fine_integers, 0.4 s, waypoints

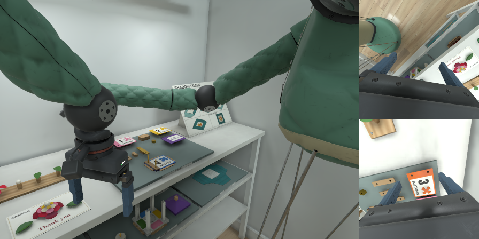R 859 148 78, -1 0 -100, 99 -17 0, 97. L 433 375 135, 0 -1 -100, 93 36 0, 110. Base. Camera 93 570 442, 56 -77 -31, -80 -60 3
85900,14832,7813,-24033,-20230,104,9665,43265,37491,13545,17711,25886,-43,11000,0,0,0

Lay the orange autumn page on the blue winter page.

86217,14865,4028,-24046,-20253,2,9665,43216,37428,13587,17708,25886,-43,11000,3,1,2
